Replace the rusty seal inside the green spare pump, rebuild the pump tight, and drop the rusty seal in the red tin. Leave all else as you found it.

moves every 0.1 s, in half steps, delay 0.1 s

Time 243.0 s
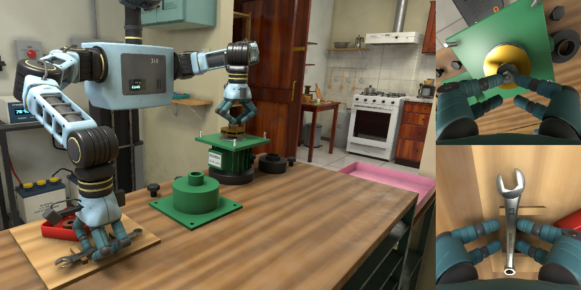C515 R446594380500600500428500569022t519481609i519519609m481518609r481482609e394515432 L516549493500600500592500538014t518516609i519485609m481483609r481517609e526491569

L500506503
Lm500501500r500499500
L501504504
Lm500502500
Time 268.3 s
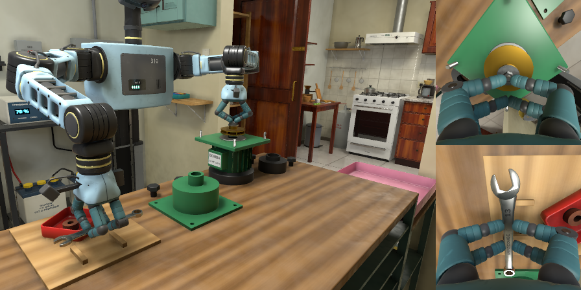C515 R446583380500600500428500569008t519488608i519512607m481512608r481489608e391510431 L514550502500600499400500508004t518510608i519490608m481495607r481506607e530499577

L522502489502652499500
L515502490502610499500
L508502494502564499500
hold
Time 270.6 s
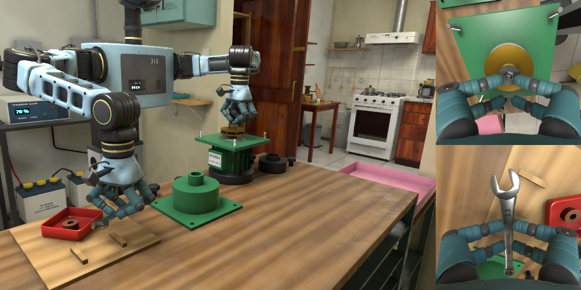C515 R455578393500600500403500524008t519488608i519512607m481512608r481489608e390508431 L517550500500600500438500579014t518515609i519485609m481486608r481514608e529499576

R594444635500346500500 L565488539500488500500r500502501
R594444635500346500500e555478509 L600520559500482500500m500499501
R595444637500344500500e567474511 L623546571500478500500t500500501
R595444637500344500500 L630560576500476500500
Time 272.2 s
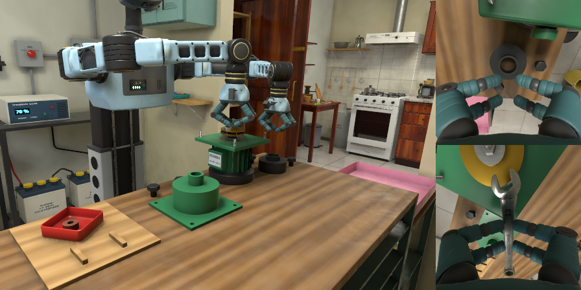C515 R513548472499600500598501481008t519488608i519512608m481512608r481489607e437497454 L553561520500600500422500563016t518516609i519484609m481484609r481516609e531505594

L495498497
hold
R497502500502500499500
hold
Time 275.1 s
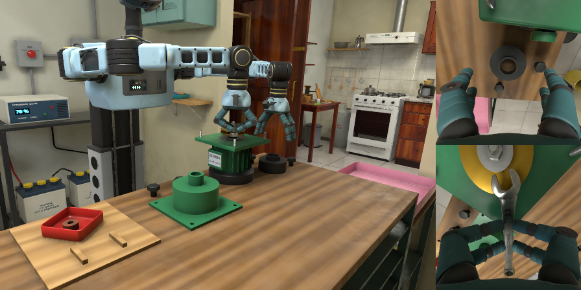C515 R514552473500600500599500490008t519488608i519512608m481512608r481489607e439499456 L553561520500600500422500563112t518565632i519435631m481435631r481565631e531505593

R518502511500466500500 L497476500500432500500t500490499i500511499m500511499r500489499
R509500511 L496476501500404500500t500490499i500511499m500510499r500489499
R498500510 L496506501500392500500t500489500i500511500m500511500r500489500e501498492
R491498511 L496544501500396500500t500488500i500512500m500512500r500488500
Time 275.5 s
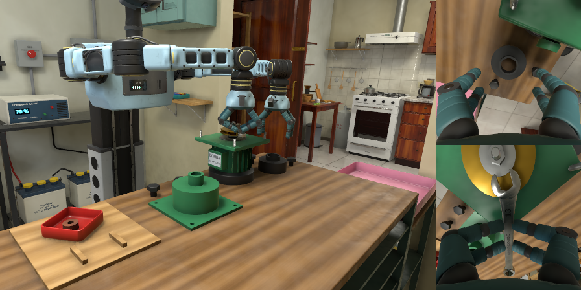C515 R517553475500600500600500504008t519488608i519512608m481512608r481489607e441500459 L553559520500600500408500538085t518551631i519449631m481449631r481551631e531504594

R489498512 L497570500500424500500t500488500i500512500m500513500r500488500
R491498511 L497574500500454500500t500497500i500506500m500506500r500494500
R495498510 L497554500t500497500i500503500
Lt500496500i500506500m500505500r500495500
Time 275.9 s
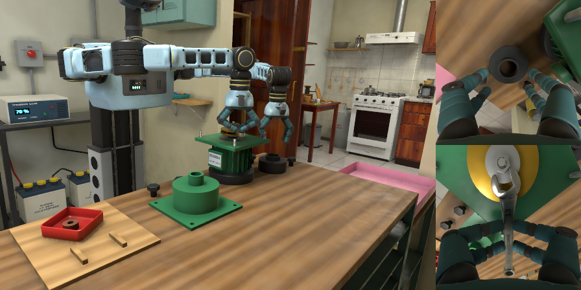C515 R516553476500600500600500506008t519488608i519512608m481512608r481489607e441500459 L553567520500600500400500493060t518538631i519462631m481462631r481538631e531506593

R498498507 Lt500489498i500515498m500515498r500485498
Lt500498500i500504500m500504500r500496500
R498498504 Lt500501500i500498500m500499500r500501500
Li500494501
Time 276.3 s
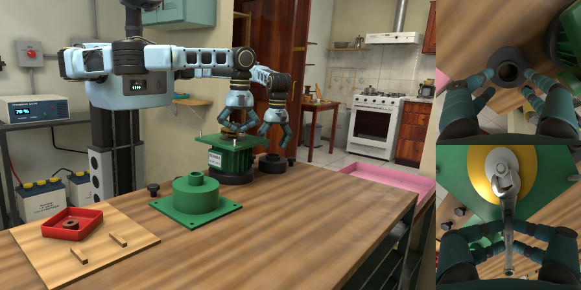C515 R516553477500600500600500506008t519488608i519512608m481512608r481489607e441500459 L553571520500600500401500489044t518531630i519471630m481471630r481529630e531508593

hold
hold
R496498501
R494498502
hold
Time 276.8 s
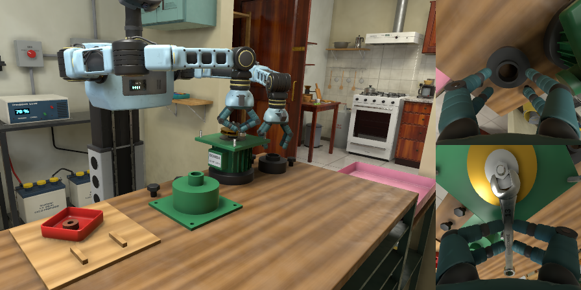C515 R516553477500600500600500506008t519488608i519512608m481512608r481489607e441500460 L552571520500600500401500490053t518535631i519465631m481465631r481535631e531508593

hold
hold
R494498502
R495498507
R492498509i500484485m500484486r500515486
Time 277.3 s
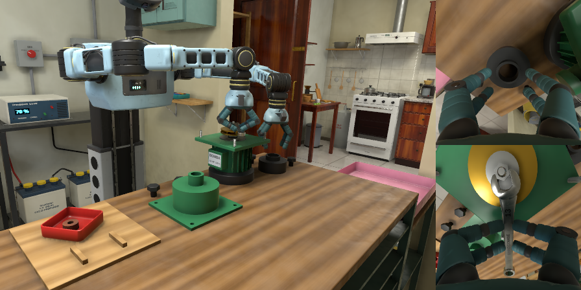C515 R516553478500600500600500506008t519488608i519512608m481512608r481489607e441500459 L553571520500600500401500490053t518535631i519465631m481465631r481535631e531508593

R493498511
R492498509
R492498509500502500500
R487500506500512500500
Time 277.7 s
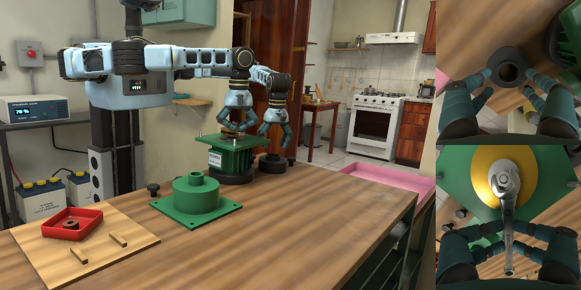C515 R515553479500600500600500506008t519488608i519512608m481512608r481489607e441500459 L553571520500600500401500490053t518535631i519465631m481465631r481535631e531508593

R480500504500524500500
R473498502500538500500
R470498502500544500500
R469498503500546500500
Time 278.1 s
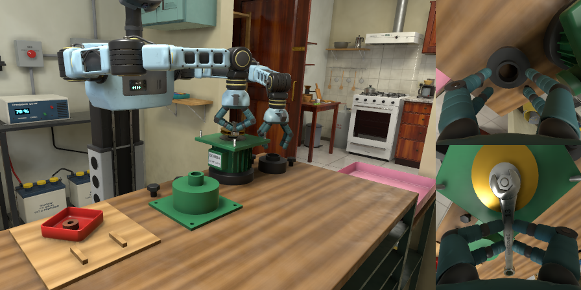C515 R513553480500600500600500493008t519488608i519512608m481512608r481489607e440500457 L553571519500600500401500490053t518535631i519465631m481465631r481535631e531508593

R468498506500546500500e486490483
R471498506500542500500
R474498506500538500500
R477498507500532500500
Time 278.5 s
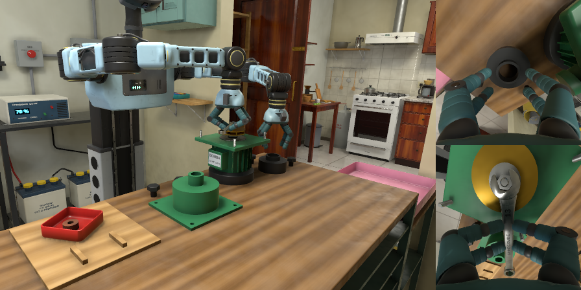C515 R509553480500600500595500469008t519488608i519512608m481512608r481489607e437498454 L553571520500600500401500490053t518535631i519465631m481465631r481535631e531507593

R480498507500528500500
R484498506500520500500
hold
hold
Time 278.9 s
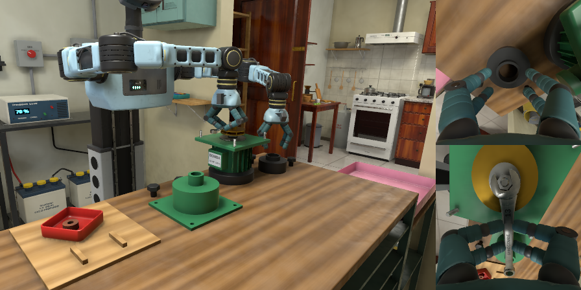C515 R507553481500600500590500456008t519488608i519512608m481512608r481489607e435498452 L553571520500600500401500490053t518535631i519465631m481465631r481535631e531507593

R496498501
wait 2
R487498506500516500500
R478498511500536500500
R469498519500556500500
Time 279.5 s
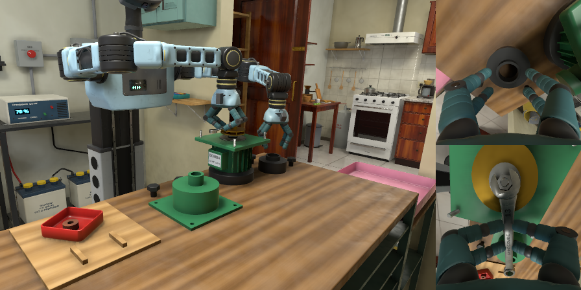C515 R506553481500600500589500454008t519488608i519512608m481512608r481489607e435498452 L553571520500600500401500490053t518535631i519465631m481465631r481535631e531507593

R464498525500568500500t500510494i500484486r500515488
R462498532500576500500
R463498537500580500500
R468500540500582500500
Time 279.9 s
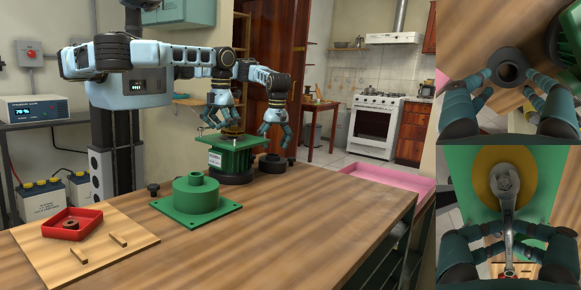C515 R502553484500600500569500428008t519488608i519512608m481512608r481489607e433497450 L552571520500600500401500490053t518535631i519465631m481465631r481535631e531507593

R471500543500580500500
R478498545500578500500
R482498544500576500500
R487498543500572500500
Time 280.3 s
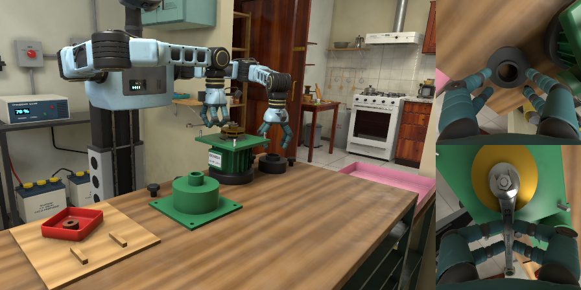C515 R497553490500600500533500406008t519488608i519512608m481512608r481489607e432496450 L552571520500600500401500490053t518535631i519465631m481465631r481535631e531507593

R491498542500566500500
R495498538500560500500
R497498534500554500500 L497498503
R499498530500548500500
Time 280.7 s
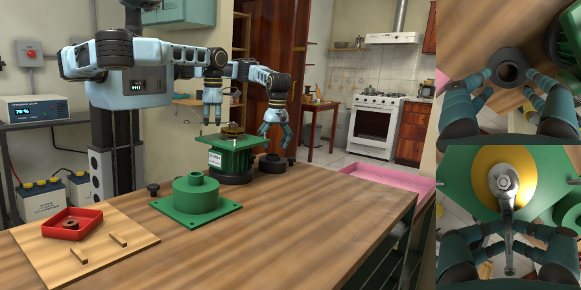C515 R496553497500600500497500400008t519488608i519512608m481512608r481489607e434495452 L552571519500600500401500490053t518535631i519465631m481465631r481535631e531507593

R499498527500542500500
R500500521500530500500
hold
hold
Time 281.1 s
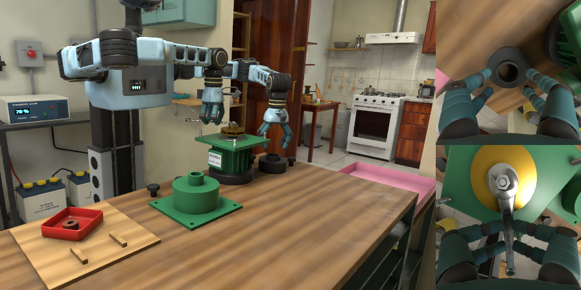C515 R496553500500600500474500403008t519488608i519512608m481513608r481490607e436495454 L553571520500600500401500490053t518535631i519465631m481465631r481535631e531507593

R498498504
hold
R497498503500500500500
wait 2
Rt500511492m500483484
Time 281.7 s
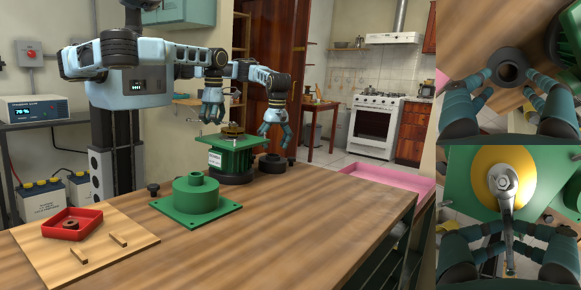C515 R496553501500600501472500404008t519488608i519512608m481513608r481490607e436495454 L553571520500600500401500490053t518535631i519465631m481465631r481535631e531507593

hold
R497498500500496500500 L497506503
R495498494499486498500 L497524503
R492498488499478498500 L497544503
R485500489 L497558500
R478498490 L497556500
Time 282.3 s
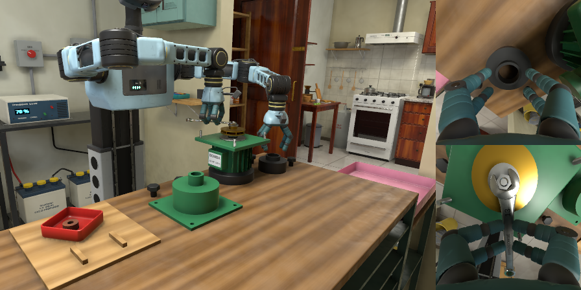C515 R496553500500600500477500403008t519488608i519512608m481512607r481489608e435495453 L553574520500600500401500490054t518535631i519465631m481465631r481535631e531509593

R471496493t500510493m500483486 L496538498
R468488493
R475470495
R478462480498510501500
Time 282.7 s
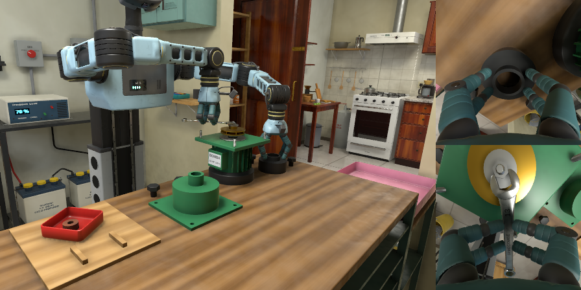C515 R493552499500600500482500402008t519488608i519512608m481512607r481489608e433495451 L552581520500600500401500489054t518535631i519465631m481465631r481535631e531511592

R471470441498530501500
R458492402498552501500
R447514369500568500500 L497498500
R438530353500576500500
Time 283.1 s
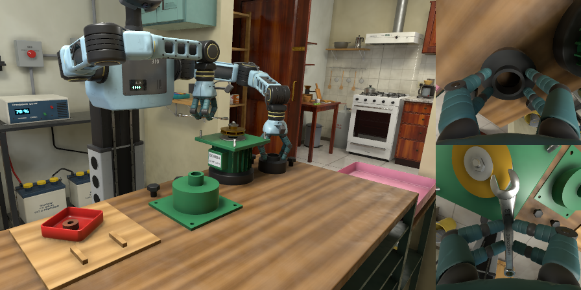C515 R489548492500600499470500405008t519488608i519512608m481512607r481489608e427493446 L553581520500600500401500490054t518535631i519465631m481465631r481535631e531511592

R436538347500580500500
R436540347500582500500
R437540346500582500500
R437540346500582500500e398518469
